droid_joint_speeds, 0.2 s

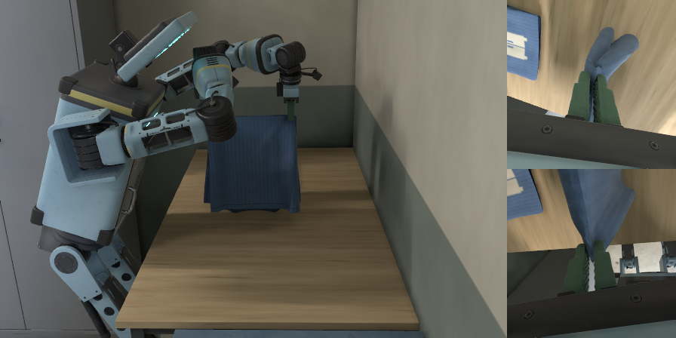R joints 119 -1 -66 101 100 -98 106, 319 111 374, 1 24 -97, 0 -97 -24, 8. L joints 138 7 -108 57 111 -103 -136, 577 111 376, 1 23 -97, -1 -97 -23, 7. Torso joints 457. Base. Camera 529 -1630 831, -4 94 -34, 100 3 -3

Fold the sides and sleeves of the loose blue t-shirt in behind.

[0.07, 0.15, -0.10, 0.14, 0.14, -0.05, 0.01, 0.93, -0.06, -0.06, 0.09, -0.04, 0.07, 0.12, 0.08, 0.96, -0.003, 0.000, 0.000, 0.00]
